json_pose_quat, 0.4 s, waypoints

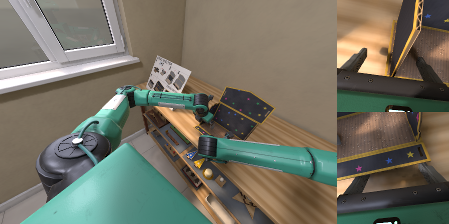R 506 52 799, 60 -17 -79, -26 -97 1, 110. L 623 194 824, 41 -9 -91, -21 -98 0, 110. Base. Camera 119 56 1342, 56 48 -68, 65 -76 0
{"right": {"position": [0.506, 0.052, 0.799], "rotation": [0.046, 0.937, -0.124, 0.324], "gripper": 0.110}, "left": {"position": [0.623, 0.194, 0.824], "rotation": [0.024, 0.971, -0.103, 0.214], "gripper": 0.110}, "base": [0.000, 0.000, 0.000]}

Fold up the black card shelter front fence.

{"right": {"position": [0.505, 0.052, 0.799]}, "left": {"rotation": [0.017, 0.964, -0.104, 0.244]}, "base": [0.000, 0.000, 0.001]}
